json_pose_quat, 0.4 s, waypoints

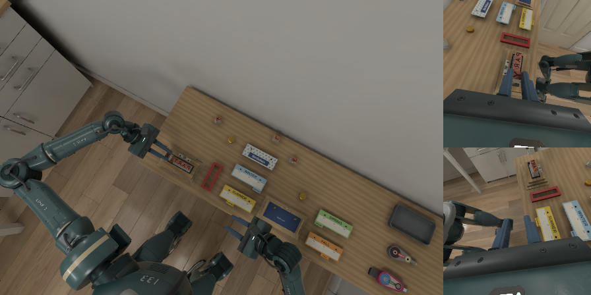R 361 -8 127, -20 74 -65, 97 26 0, 29. L 371 320 91, 20 -74 -64, -97 -26 0, 18. Base. Camera 379 63 1014, 15 14 -98, 69 -72 0
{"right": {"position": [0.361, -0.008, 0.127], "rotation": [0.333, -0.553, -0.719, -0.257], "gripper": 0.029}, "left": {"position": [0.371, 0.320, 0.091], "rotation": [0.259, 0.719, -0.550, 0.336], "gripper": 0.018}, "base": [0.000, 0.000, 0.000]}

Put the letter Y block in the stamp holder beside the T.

{"right": {"rotation": [0.329, -0.552, -0.723, -0.253]}, "left": {"position": [0.371, 0.320, 0.085], "rotation": [0.258, 0.720, -0.550, 0.335], "gripper": 0.010}}
